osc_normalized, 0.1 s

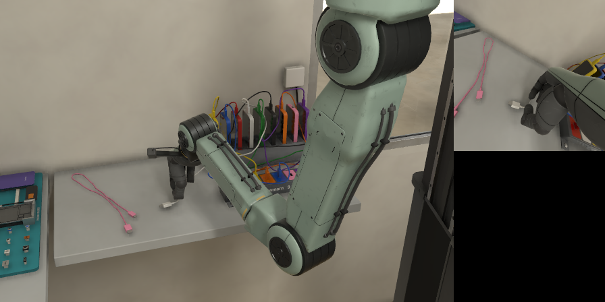R 394 -466 886, 12 2 -99, 17 -99 0, 6, tips 22 39 129, 24 74 130, 8 53 90, -13 48 80. Camera 285 672 1612, -2 -88 -47, -100 2 -1

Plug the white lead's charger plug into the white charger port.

[0.002, -0.002, -0.023, 0.000, 0.000, 0.021, 0.90, 0.000, 0.000, 0.000, 0.000, 0.000, 0.000, 0.000, 0.000, 0.000, 0.000, 0.000, 0.000]
